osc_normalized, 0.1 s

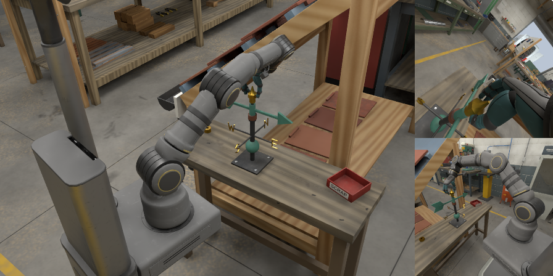R 550 134 1043, 0 0 -100, -10 99 0, 34, tips 13 13 104, 19 61 105, 4 60 105. Base. Camera -363 -721 1758, 51 63 -58, 74 -67 -6

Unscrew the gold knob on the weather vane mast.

[-0.002, 0.002, 0.000, -0.002, 0.002, -0.327, 0.04, 0.000, 0.000, 0.000, 0.000, 0.000, 0.000, 0.000, 0.005, 0.007, 0.000, 0.000, 0.000]
